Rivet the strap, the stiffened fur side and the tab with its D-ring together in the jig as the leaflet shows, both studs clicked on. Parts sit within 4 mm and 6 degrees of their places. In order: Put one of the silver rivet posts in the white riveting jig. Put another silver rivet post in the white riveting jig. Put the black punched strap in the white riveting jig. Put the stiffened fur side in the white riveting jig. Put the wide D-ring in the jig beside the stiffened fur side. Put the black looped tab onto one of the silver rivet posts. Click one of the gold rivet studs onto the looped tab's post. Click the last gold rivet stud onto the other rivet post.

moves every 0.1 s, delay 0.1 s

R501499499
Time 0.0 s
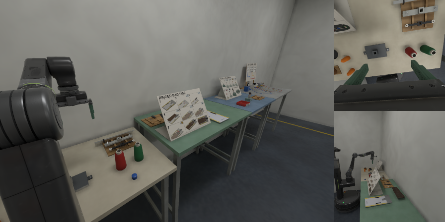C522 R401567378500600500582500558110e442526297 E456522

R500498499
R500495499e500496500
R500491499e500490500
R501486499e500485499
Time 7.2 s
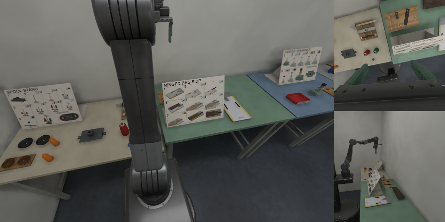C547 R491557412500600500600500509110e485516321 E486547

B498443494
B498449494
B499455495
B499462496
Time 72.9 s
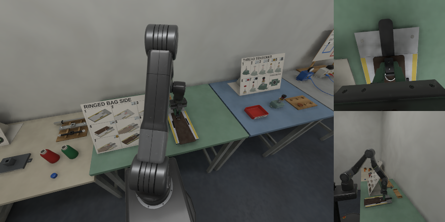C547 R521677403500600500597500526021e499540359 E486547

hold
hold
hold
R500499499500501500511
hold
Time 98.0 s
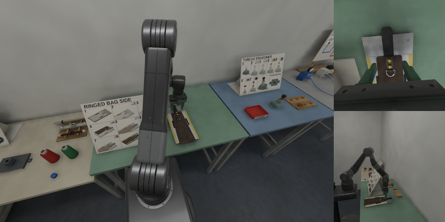C547 R520664406500600500597500526086e498533352 E486547

R500462500500500500524
R500476499
R500491498
R499499499
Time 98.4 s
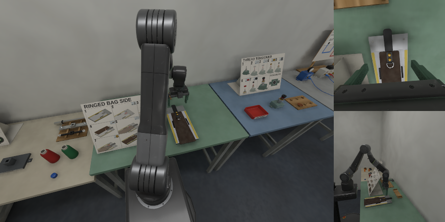C547 R520653407500600500597500526110e497529346 E486547

hold
hold
hold
hold
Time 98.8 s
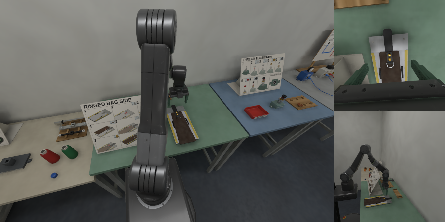C547 R520653407500600500597500526110e497529346 E486547

hold
hold
hold
hold
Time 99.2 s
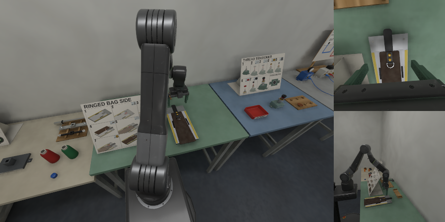C547 R520653407500600500597500526110e497529346 E486547

hold
hold
hold
hold
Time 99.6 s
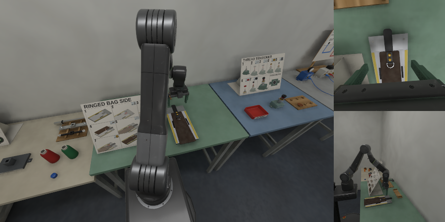C547 R520653407500600500597500526110e497529346 E486547

done
